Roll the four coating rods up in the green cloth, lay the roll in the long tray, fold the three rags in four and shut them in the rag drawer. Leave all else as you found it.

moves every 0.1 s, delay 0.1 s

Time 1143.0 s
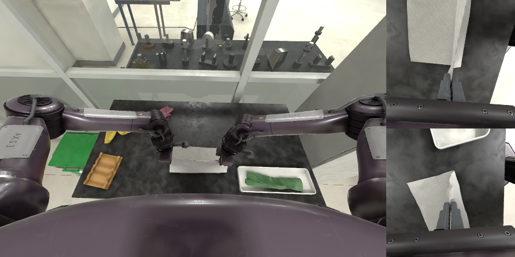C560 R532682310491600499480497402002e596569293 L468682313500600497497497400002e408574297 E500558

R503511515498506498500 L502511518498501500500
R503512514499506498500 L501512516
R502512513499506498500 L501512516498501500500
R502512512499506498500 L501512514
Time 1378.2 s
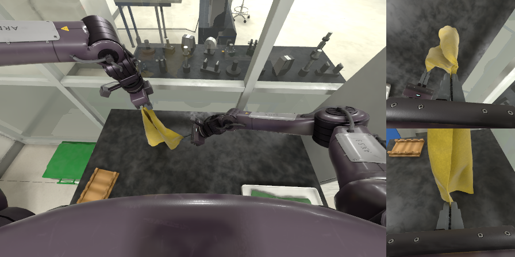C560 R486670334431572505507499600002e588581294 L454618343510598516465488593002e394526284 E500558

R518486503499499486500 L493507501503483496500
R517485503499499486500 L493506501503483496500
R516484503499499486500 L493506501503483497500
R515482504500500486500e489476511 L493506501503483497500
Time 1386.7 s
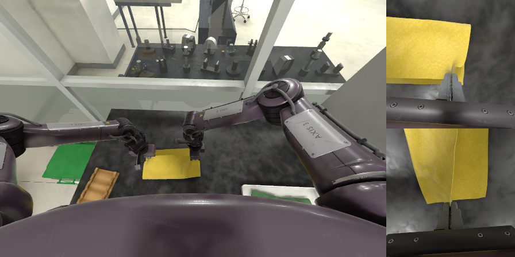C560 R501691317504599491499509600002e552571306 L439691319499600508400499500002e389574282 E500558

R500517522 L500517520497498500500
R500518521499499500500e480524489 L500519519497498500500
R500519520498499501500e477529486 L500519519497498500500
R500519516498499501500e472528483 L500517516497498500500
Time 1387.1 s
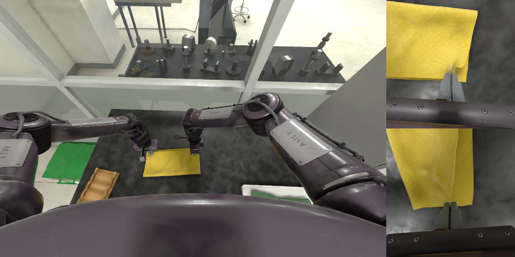C560 R500699327504599488497513599002e544579303 L438700328499600503400499497002e397579287 E500558

R501516513e469525481 L500514513
R501511508500500500500e471520481 L500509508
R501505504e476514484 L500505504500500500500
R501501501e485508490
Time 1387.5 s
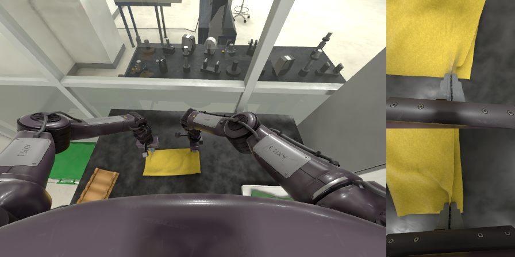C560 R500706333503599486496514599002e531590294 L438706334500600500400500496002e406584291 E500558

Re493504495
hold
hold
hold
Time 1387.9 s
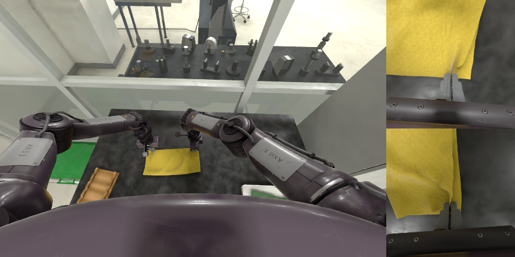C560 R500706334503599486496514599002e530591293 L438706334500600500400500496002e406584291 E500558

hold
R502498497500500500540 L501499499500500500540
R502498497500500500540 L501499499500500500540
R502498497500500500540 L501499499500500500540
R502498497500500500540 L501499498500500500540
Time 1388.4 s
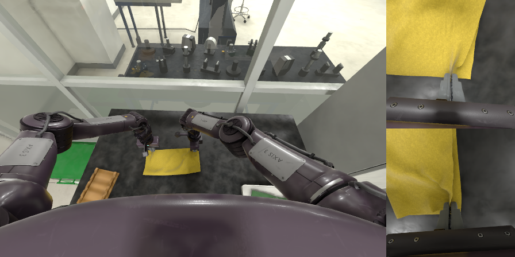C560 R500706334503599486496514599002e530591293 L438706334500600500400500496002e406584291 E500558

R502498497500500500540 L501499498500500500540
R502497497500500500531 L500499499500499500540
L500499499500499500539
R502498497
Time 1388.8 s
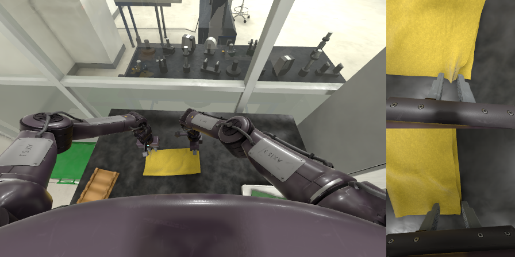C560 R500706334504599486496514599044e530591293 L438706334500600500400500495039e406584291 E500558

hold
hold
hold
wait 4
R502493497 L501494499
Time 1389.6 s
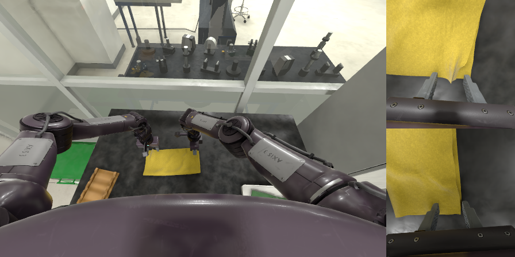C560 R500706334504599486496514599044e530591293 L438706334500600500400500495050e406584291 E500558

R502487498 L501488499
R503481500 L501482499
R503478499500502500500 L501479499
R505481497502509500500 L502484499
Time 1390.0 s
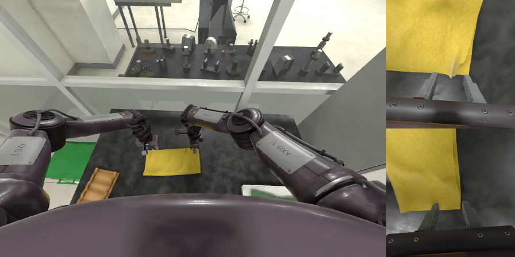C560 R500699334503599486498514599044e538585298 L438700334500600500400500495050e402580290 E500558

R507488493504515500497 L504490499500500500497
R510492489504517500500 L505494498
R512493487504517500500 L507495499500500500496
R513495484504518500500 L509495499
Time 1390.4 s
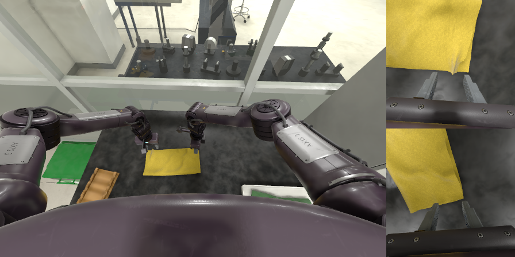C560 R503695331501600491519508598044e550583301 L439697334500600500400500495045e402579290 E500558

R514496482504518500500 L509496499e507499505
R513497482504517500500 L509497499e508498506
R510498483504517500497 L509497499500500500497
R507499483503517500500e515503496 L509497499
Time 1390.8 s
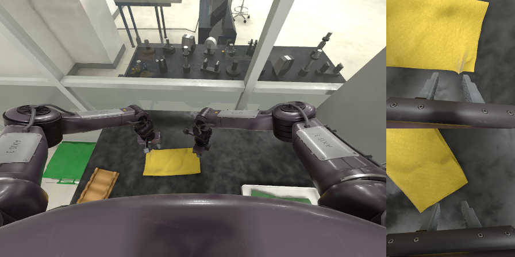C560 R508694324500600498545502589038e564584300 L443696334500600500400500495042e403578292 E500558

R504499484502518500500 L508497499
R502499484501518500500 L508498499
R502500484500518500500 L508498499
R503501484499518500500 L508498498
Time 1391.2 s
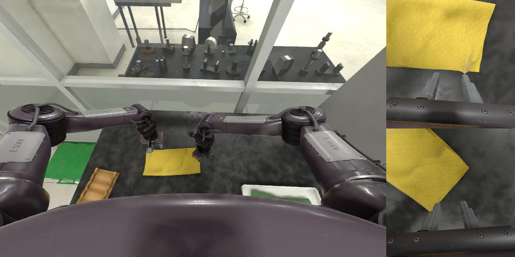C560 R510694317500600501568500574038e571586298 L446695334500600500400500495043e405578293 E500558

R503500484500518500497 L509498498501500500497
R501501483500517500500 L510498499
R501501483500517500500 L509498499500500500496
R502501485500516500500e504505496 L507498499
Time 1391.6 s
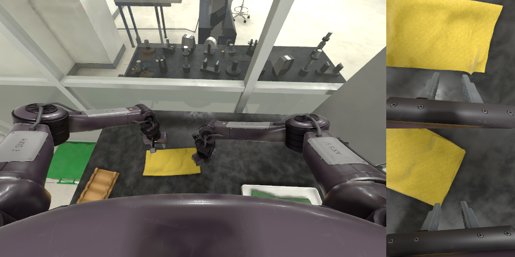C560 R510694309500600500587500549038e575591294 L451694334500600500400500495038e407579294 E500558

R501501488500514500500 L507499499
R500501491500509500500 L506499499
R500501494500505500500 L503499499
R501500496500503500500
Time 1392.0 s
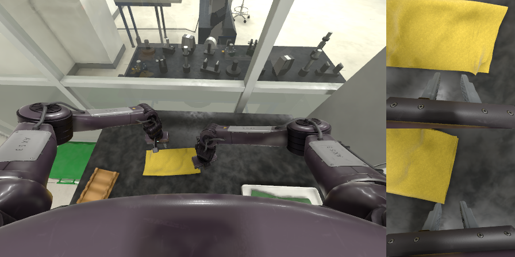C560 R510695306500600500593500536035e576592293 L453694334500600500400500495039e408579295 E500558

hold
hold
hold
R499500499500501500500 L505499499
R497501498500504500500 L510500499500500500497
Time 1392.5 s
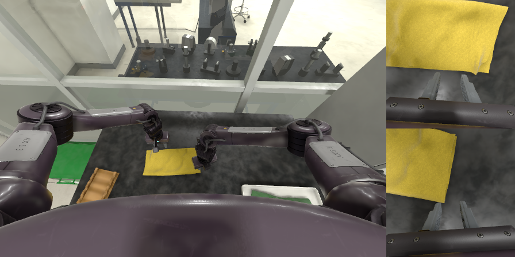C560 R511695305500600500594500534035e576592293 L453694334500600500400500495039e408579295 E500558

R494503497500508501500 L518501499
R491504497500512501500 L526501499
R490504498500514500500 L532502499
R490505497500513500500 L536502499
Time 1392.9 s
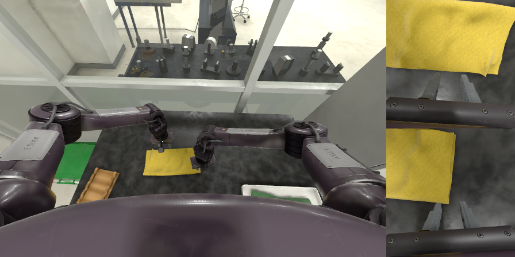C560 R507697305500600500598501520035e573596292 L462695334500600500400500495039e416582297 E500558

R490505498500508500500 L537503500500499501500
R490505498500504500500 L538504500
R491505499 L538505499500499500500
R492506499501501500500 L537505499
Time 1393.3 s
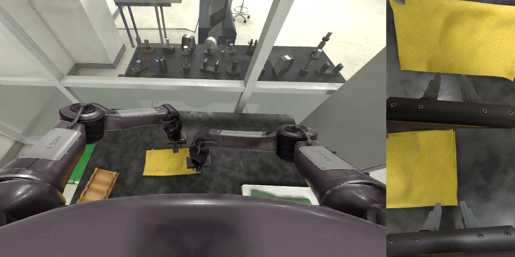C560 R503699304500600500600500509035e570598291 L477697334499600500400499494036e427585299 E500558

R495506499 L537508499
R498506499500501500500 L536510499
R500508499 L528513499
R500509499 L518516499
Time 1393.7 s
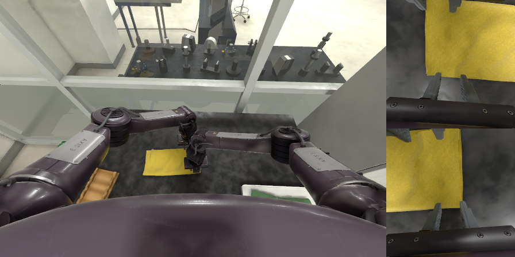C560 R501702304500600500600500508035e567600290 L493700334500600499400500493036e444589299 E500558

R500510500 L508514499
R499509499e494500500 L502509499
R499505499 L498505499
L499501498501500499497
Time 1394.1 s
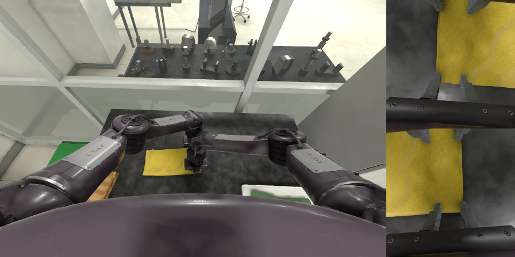C560 R500707304500600500600500508035e565601290 L498707335499600500400499493036e453593295 E500558

L499499498501499500496
R500500499500500500497 L499498499500500500509
R500500499500500500509 L500498499500500500500
hold
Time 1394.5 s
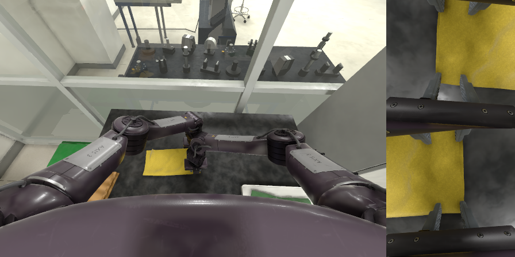C560 R501707304500600500600500508035e565601290 L498708334500600500400500493033e453593295 E500558

hold
hold
R500499499
hold
hold
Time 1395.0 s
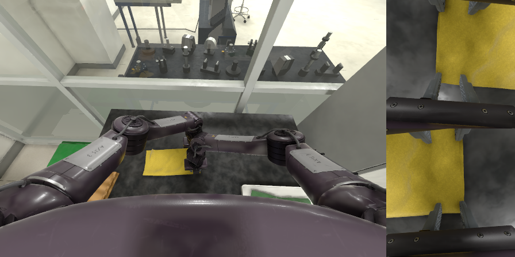C560 R501707304500600500600500508034e564601290 L498707335500600500400500493035e453593295 E500558

R500499499
hold
R499499499 L498499498
hold
L499499499
hold
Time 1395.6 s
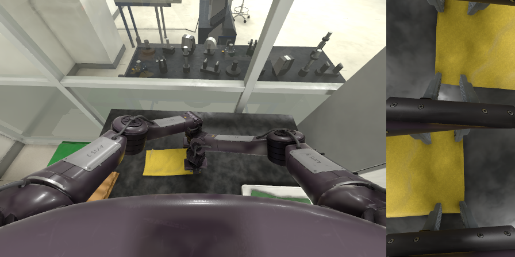C560 R500707304500600500600500508034e564601290 L498707334500600500400500493035e453593295 E500558

hold
hold
R499501499 L499500498
R498502499 L498501498
R498502498 L497501499
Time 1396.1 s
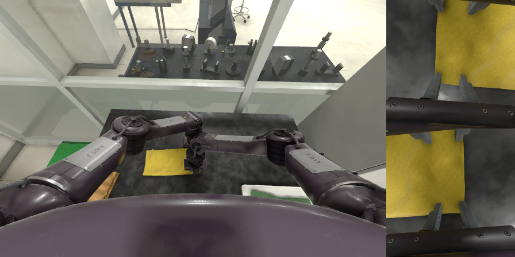C560 R500708304500600500600500508034e564601290 L498708334500600500400500493035e453593295 E500558

R498501498
R499502499 L498500498
R500502500 L499500498
R500502499 L499500498
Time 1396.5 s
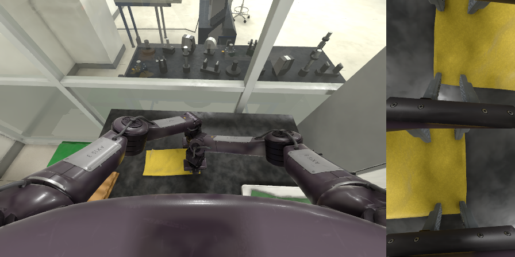C560 R500709304500600500600500508034e563602289 L497708335500600500400500493035e453593295 E500558

L500501498
hold
R500502499500500500492 L499501498500500500493
R499502499 L498501499
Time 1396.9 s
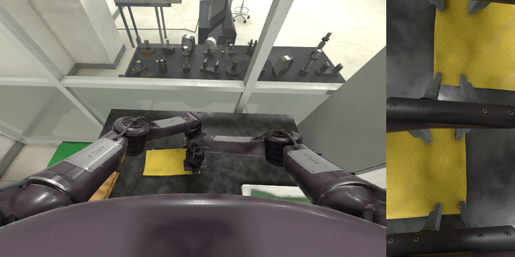C560 R500709304500600500600500508034e563602290 L497709335500600501400500493035e453594295 E500558

R498502499500500500490 L497501498
R497501499500500501490
R497501499500500501490 L496501498
R497502499500500500490 L496501498500500500493
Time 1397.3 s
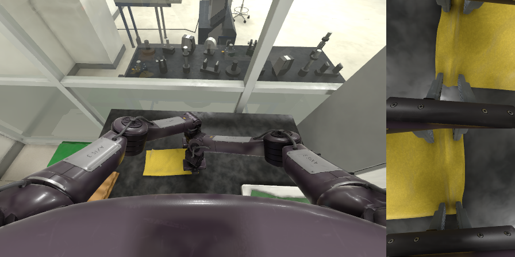C560 R499709305500600500600500508015e562602290 L496709335500600501400500493028e452594295 E500558

R497502499500500500493 L496501498
L496501499500500500493
R498502498500500501495 L495501499
L496501499500500500494
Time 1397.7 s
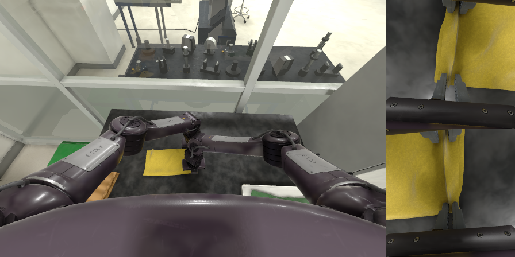C560 R498709305500600500600500507002e561602290 L496709335500600501400500493014e451594296 E500558

hold
L498501498500500501497
hold
L499501498500500500497
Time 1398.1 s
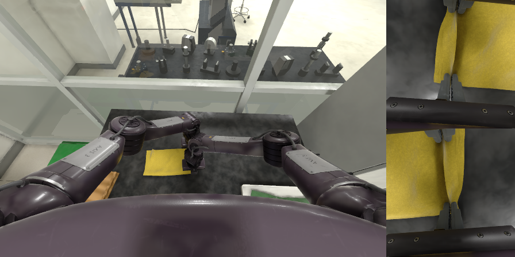C560 R498709305500600500600500507002e562602290 L495709335500600501400500493002e451594296 E500558

hold
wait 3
L499499499
hold
L498498498499500500500
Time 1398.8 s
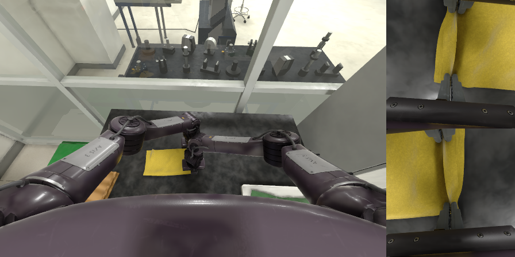C560 R498709304500600500600500507002e562602290 L495708335500600501400500493002e451593296 E500558

L498497498
L499496499
hold
hold
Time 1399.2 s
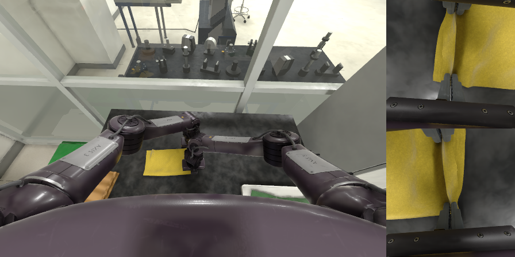C560 R498709304500600500600500507002e562602289 L495708334500600500400500493002e450593296 E500558

L499499499500499500500
hold
L500499499
hold
hold
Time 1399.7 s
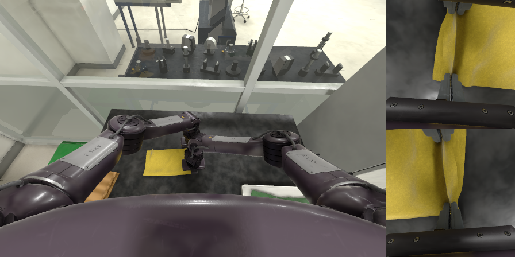C560 R498709304500600500600500507002e562602289 L495708335500600499400500492002e450593296 E500558

L500499499500500500510
L500499499500500500509
L501499498
L502499499500500501516
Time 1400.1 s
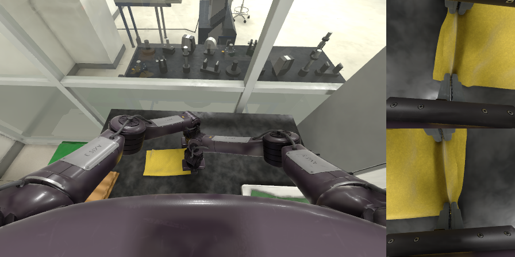C560 R498709304500600500600500507002e562602289 L495708335500600499400500492012e451593296 E500558

L502499499500500502500
L502499499
hold
Le503505497
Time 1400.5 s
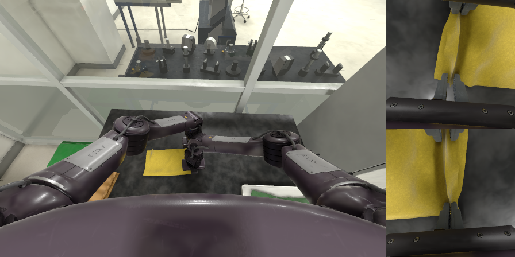C560 R498709304499600500600500507002e562602289 L497707335498600499400498492011e454593295 E500558

L499499498500501500513
L499499498500500501500e504505496
L501498499500500501503e507505495
L502499498500500501500
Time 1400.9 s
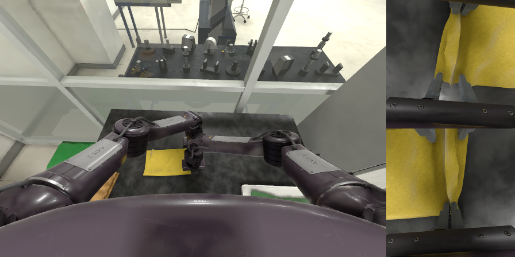C560 R498709304500600500600500508002e562602289 L497707335497600499400497493031e454595294 E500558

hold
L500499499
hold
hold
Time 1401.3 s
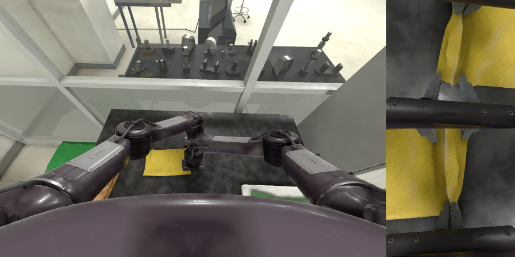C560 R498709304499600500600501507002e562602289 L497708335496600499400496493034e455596293 E500558

hold
L500500498
hold
L499500498
L498500498
L498501498
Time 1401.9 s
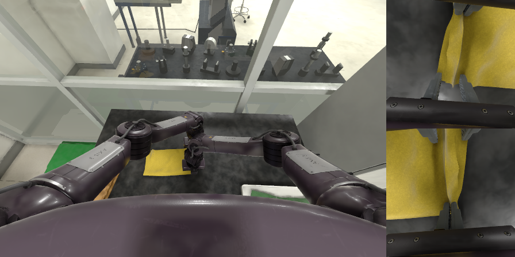C560 R498709304499600500600501507002e562602289 L498708334496600499400496493034e456596293 E500558

hold
hold
L499499499500500500493
L497500498
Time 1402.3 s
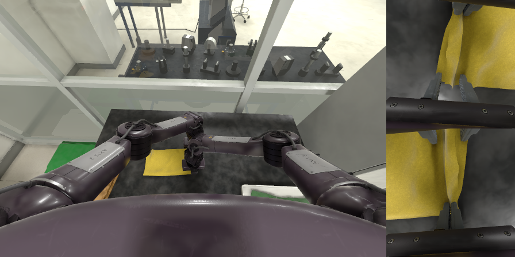C560 R498709304499600500600500507002e562602289 L497708334496600499400496493034e456596293 E500558

L495500498
L494500498
L494500498
L495500498500500500493
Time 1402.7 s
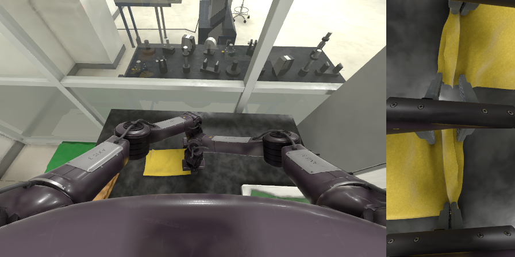C560 R498709304499600500600501507002e562602290 L496709334496600499400496493027e454596293 E500558

L494500499
L495501498500500500493
L495501498
L496501498500500500495
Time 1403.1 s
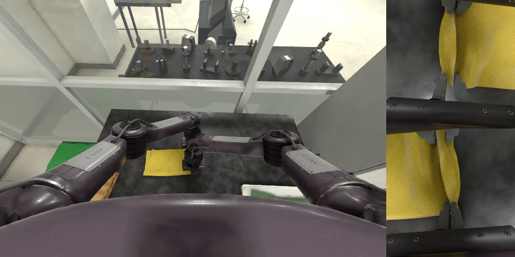C560 R498709304499600500600501507002e562602290 L494709334497600499400496493014e452596293 E500558

hold
R500502499 L498501498500500501496
hold
L498503497500500500497
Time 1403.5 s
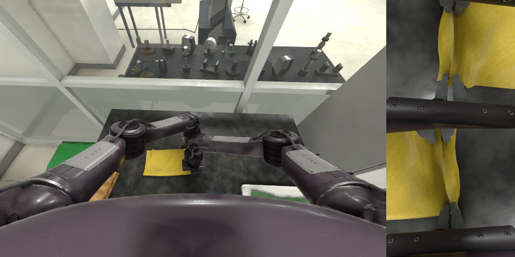C560 R498709305499600500600501507002e562602290 L494708335496600500400496493008e451596294 E500558

hold
L499501498500500500497
hold
hold
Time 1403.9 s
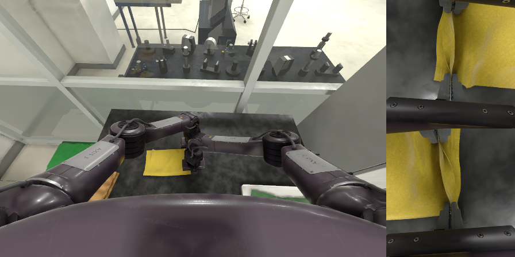C560 R498709305500600500600500507002e562602290 L494708335496600500400496493003e451596294 E500558

L499499498
hold
L499499498
L499498498
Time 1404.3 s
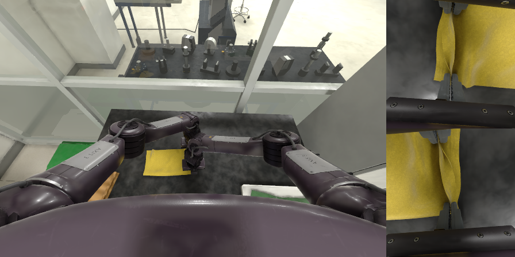C560 R498709304500600500600500508002e561602290 L494708334496600500400496493003e451596294 E500558

hold
L500498499
L500498499
hold
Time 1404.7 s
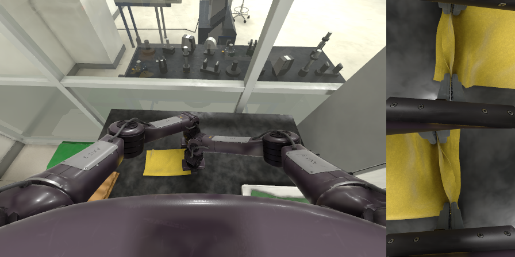C560 R498709304500600500600500508002e562602290 L493708334496600500400496493003e450596294 E500558

hold
L499499498500500500510
L500499498500500500515
L501499499500500499500
L502499498500500499529
L502499498500500499500
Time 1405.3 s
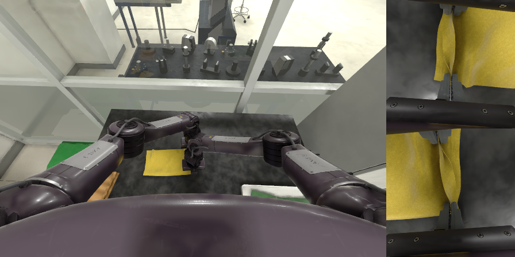C560 R498709304500600500600500508002e562602290 L494708334496600500400496493003e450596294 E500558

L502499498500500499520
hold
L500499499
L500499499
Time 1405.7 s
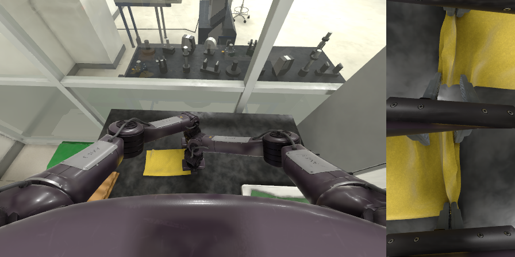C560 R498709304500600500600500508002e562602290 L495708334498600499400498493036e450596294 E500558

hold
hold
hold
L499501499
L499502499
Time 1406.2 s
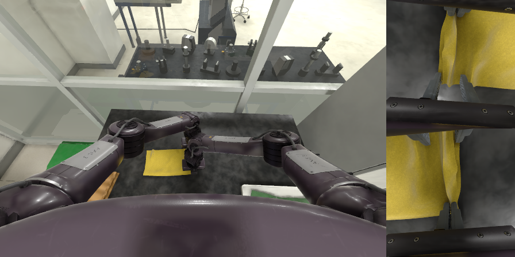C560 R498709304500600500600500508002e562602290 L495708334498600499400497493036e450596294 E500558

hold
L500500499
L499501499
L499502498
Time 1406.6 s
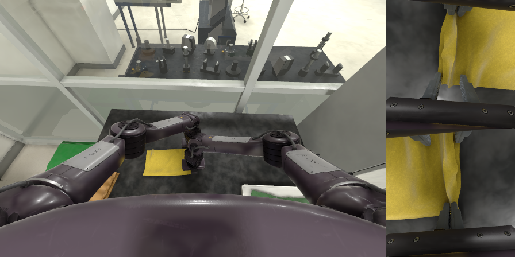C560 R498709304500600500600500508002e562602290 L495709334497600499400497493036e451596294 E500558

L499502498
L499503498
hold
L499503498500500500493
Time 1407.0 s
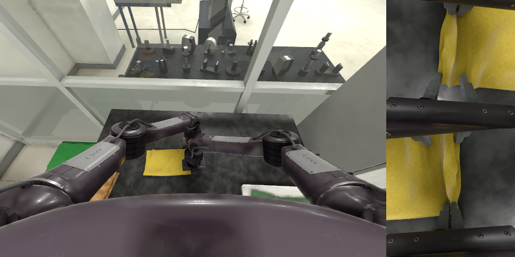C560 R498709305500600500600500507002e562602290 L495709334498600500400498493036e452596294 E500558

L497503498
L495503498
L493502498499500501500
L492502498
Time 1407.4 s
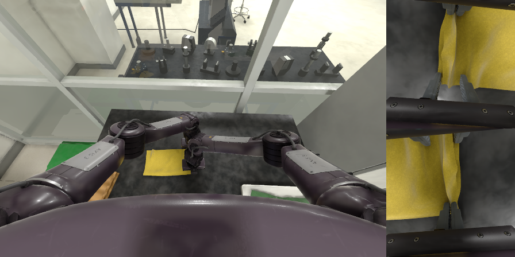C560 R498709305499600500600501507002e561602290 L494709334498600500400498493030e450596294 E500558

L493503498500500501493
L493502498500500502500
L493502497500500502493
L493502497500500502500
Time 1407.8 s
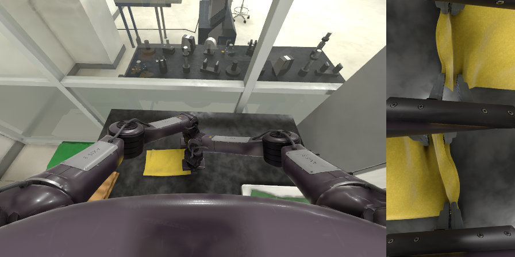C560 R498709305499600500600501507002e561602290 L492709334496600500400496493015e449596294 E500558

L494502498500500501494
hold
L497502498499500501497
hold
